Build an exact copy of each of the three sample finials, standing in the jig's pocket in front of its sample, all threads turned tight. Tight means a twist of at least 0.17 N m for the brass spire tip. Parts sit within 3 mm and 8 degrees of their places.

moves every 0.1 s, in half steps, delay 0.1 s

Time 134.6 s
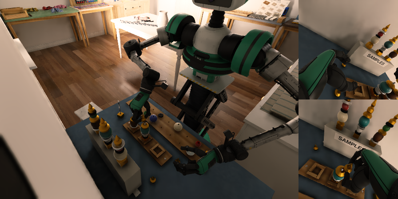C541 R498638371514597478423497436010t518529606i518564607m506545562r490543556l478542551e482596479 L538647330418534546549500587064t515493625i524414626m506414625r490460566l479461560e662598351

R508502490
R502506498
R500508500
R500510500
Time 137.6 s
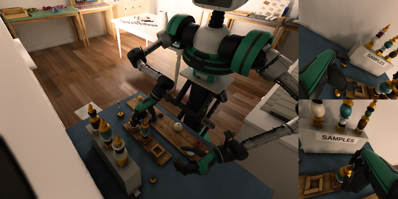C541 R499641370501597474401497483020t517521607i517571608m506543570r490541560l478540554e488603464 L538647330418534546549500587064t515493625i524414626m506414625r490460566l479461560e663598351

Rr500499505
R500498500500492500500r500499504l500499504e493490505 L497500505
R500498500500476500500m500500501r500500502l500500502e488486521 L488500512
R498498500500448500500 L475500529
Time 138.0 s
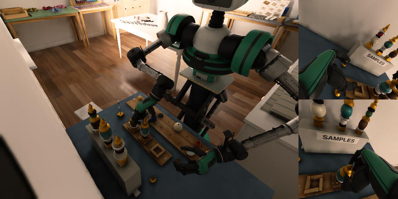C541 R499641369503597474403497477020t517522606i517572608m506543574r490540565l478539559e487601466 L537647331418534546549500587064t515493625i524414626m506414625r490460566l479461560e662600352

R498500500500418500500 L460498546
R496500501500396500500e467468580 L451498561
R498498500500388498500 L442496568
R498496498498394498500e476454545 L442498568
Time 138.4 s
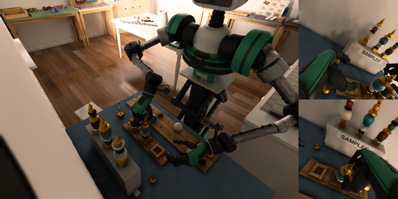C541 R499641370517597483437498423020t517522606i517572608m506543574r490540566l478539559e481596479 L528647342418534546549500587064t515493625i524414626m506414625r490460566l479461560e659614360

R497494496498404498500 L445500564
R495494497498412498500 L452498556500500500500
R497496496497414496500 L457496549
R497496496497414496500 L464498544
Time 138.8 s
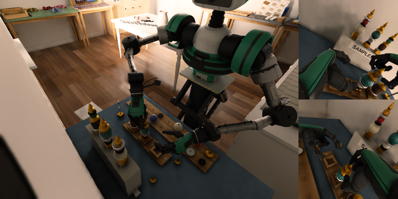C541 R499641370525597497495498400020t517522606i517572608m506543574r490540566l478539559e480590480 L517647354418534546549500587064t515493625i524414626m506414625r490460566l479461560e651628371

R499498494498410498500 L468500537
R501498494498400498500 L477500529
R503498495498396498500 L483500520
R504496497498416498500 L492500510e494504499
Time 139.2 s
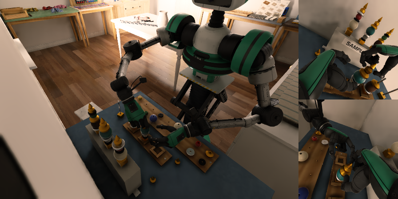C541 R499641370523597512558497418020t517522606i517572608m506543574r490540566l478539559e485593464 L512647360418534546549500587064t515493625i524414626m506414625r490460566l479461560e647634376

R504496497500446500500 Le498498492
R500498500500474502500
hold
hold
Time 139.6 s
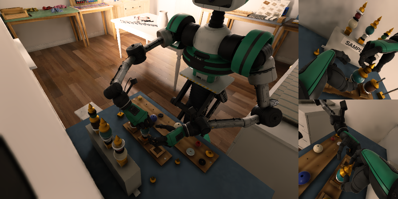C541 R499640369519597517576496435020t517522606i517572608m506543574r490540566l478539559e488592455 L512647360418534546549500587064t515493625i524414626m506414625r490460566l479461560e646634375

hold
L498500502
R504502499t500505500i500495500 L491504506
R506502499 L482508514
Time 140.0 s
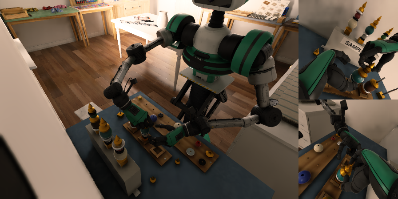C541 R499640369519597517576496435019t517523606i517571608m506543574r490540566l478539559e488592455 L511647361418534546549500587064t515493625i524414626m506414625r490460566l479461560e646634376

Ri500495500 L472512522
Ri501495500 L466514525
Ri501495500 L466514525
R500500500500504500500t500502500i500498500 L472512522500502498500t500498500i500502500m500503500
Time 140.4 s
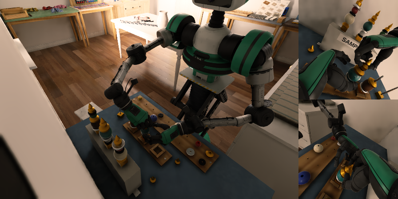C541 R500641369519597517576497435012t517527606i518565608m506543574r490540566l478539559e488592455 L505650365418534546549500587064t515493625i524414626m506414625r490460566l479461560e640638380

R500500502500516500500t500501499i500498499 L479510516t500497500i500501500m500502500
R498502502500534500500t501507497i501492496m500500498r500500498l501500498e478500543 L486506511t500489500i499505500m500505500r500500498l500500498
R496502503500564500500t502513495i503486493m500500497r500500497 L491502508t500497500i500503500m500504500r500500501l500501500
R497500505500590500500t502514494i503486492m500500497l501500497 L496500503t500496500i500504500m500505500r500500501
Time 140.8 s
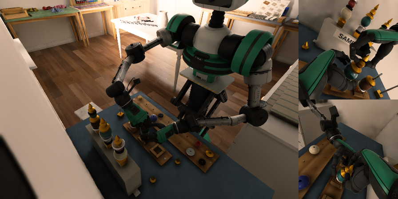C541 R500641369522597513559497419010t517528606i518564607m506543572r490540564l479539558e485592463 L502651368419534547550500587052t515486625i524418626m506419625r490460565l479461559e636639382

R499500506500598500500t502516494i503484492m500500497r500500497 Lt500497500i500505500m500505500l500500501
R501500506500592500500m500500497r500500497l500500498 Li500505500m500505500
R503502504500586498500i502483492m500500497l500500498 Lt500496500i500505500m500505500
R505502503500584498500i502483491m500500497r500500497l500500498e500520541 Lt500501500i500506500m500505500
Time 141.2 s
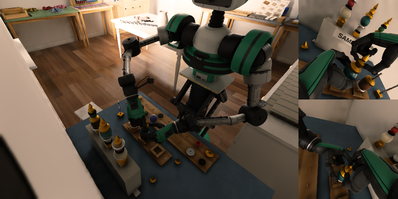C541 R499641369525597497499497400010t517529607i518564608m506543568r490540561l479540555e480590479 L502651368419534547550500587045t515484625i524423626m506425625r490460566l479461560e636639382

R505502503500588500500e515558526 Li500506500m500505500
R503504504500596502500t502516492m500500497r500501497l500501498 Li500506500m500505500
R500502502500606502500 Li500506500m500505500
R500502500500610502500 Lt500492499i500503499m500503499r500500499
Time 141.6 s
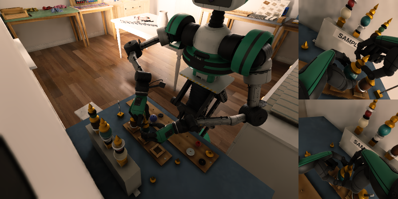C541 R500641370519597482439497421010t517529607i518564608m506543565r490541558l479540553e483600480 L502651368419535547550500587042t515487625i524429626m506430626r490460566l479461560e636639382

R502502500500608502500t501513494i503486493m500501499r500501499l500500499 Lt501480497i499507498m500507497r500500497l500500498
R502502500500588502500t500505498i501494498m500501500r499500500 Lt502469493i498512496m499511495
R502500500500560502500t500499500i499500500m500500501r500500501l500500501 Lt502469492i498515496m499513495r500500497l501500497
R500500500502532502500t500498500i499501500l500500501 Lt503468492i498517496m500515495r500500497
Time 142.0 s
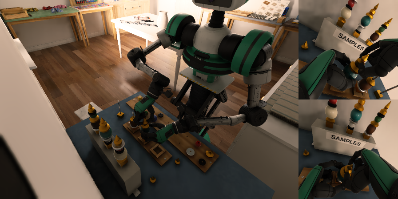C541 R499641369505596474405497470010t517529607i518564608m506544565r490541558l478540552e489606468 L502652368419534547550500587038t515483624i524429625m506430625r490460563l479461557e636639382

R500498500t500497500i499502499 Lt503469492m500515495r500500497l501499497
R500498500500490500500t500497500i500502499 Lr500500497
R500498500500468500500t500494501i500506499m500500501 Lr500500497l500500498
R498500500500438500500t499496500i499506500m500500504r500500502l501499502e472478554 Ll500500498
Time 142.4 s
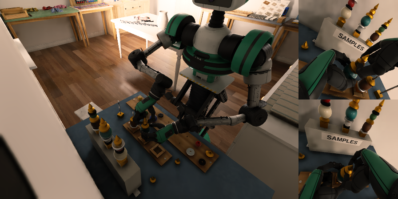C541 R500641369506597475406497466016t517524607i517567608m506544566r490541559l478540553e488606469 L502652368419534547550500587038t515483624i524430626m506431625r491460560l479460554e636639382

R498498500500410500500m500500506l501498503 Lr500499497l500500498
R496498501500394498500t500500499m500500506l501498503
R498498500500390498500m500500505r500500502l501499503
R498498498498396498500l500500502e478454525 Lr499499499l500499499
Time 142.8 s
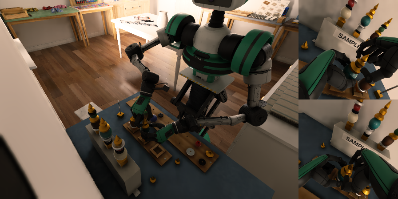C541 R500641370520597486448498415020t517522606i517572608m506543573r490541561l479538556e483600481 L501651368419535547550500587038t515483624i524430626m506431625r491459557l479460552e636639382

R497498496498402498500r500500502
R495494495496408499500r500500502l500500501
R499496496498408498500l500500502 Lr500499499l500499499
R499496496498406498500r500500502
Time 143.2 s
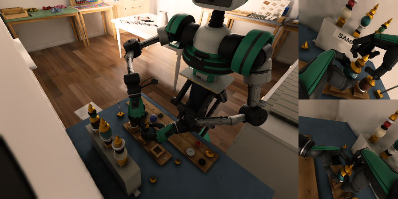C541 R499641370525597500511498401020t517522606i517572608m506543574r490541564l479538558e481595477 L501651368419534547550500587038t515483624i524430626m506431625r490458557l478459552e636639382

R501498496500400498500r500500502
R503500495498400498500t500503500i500497500r500499502l500501501
R506500497498420498500t501505500i501495500
R504500499500446498500i501495500
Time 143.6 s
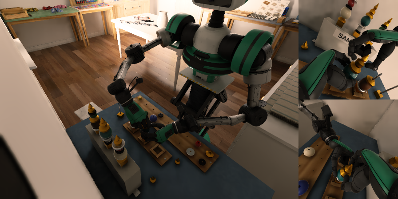C541 R500641369521597515568496427017t517524606i517569608m506543574r490540566l478539560e487595459 L501652368419534547550500587038t515483624i524430626m506431625r490458556l478458551e636639382

R500500500500474500500t500503500i500495500
R500500500500492502500i500495500 L500498502
Rt500501500i501495500
R500500502500504502500t500499500i500499500
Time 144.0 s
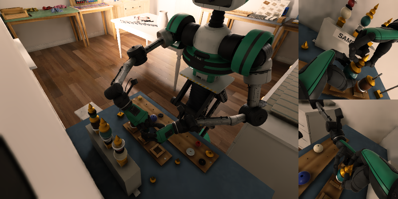C541 R500641369519597517576496435012t517527607i518564608m506543574r490540566l478539560e489594455 L501651368419535547550500587038t515483624i524430626m506431625r490458556l478458551e636639382

R498500502500518500500t500505498i501495497m500500499r500500499l500500498
R498500502500538500500t501511495i502489494m500500497r500500497l501500497e477506547
R496500503500568500500t502515493i503486492
R497500505500592500500t502514494m500500497r500500497l501501497
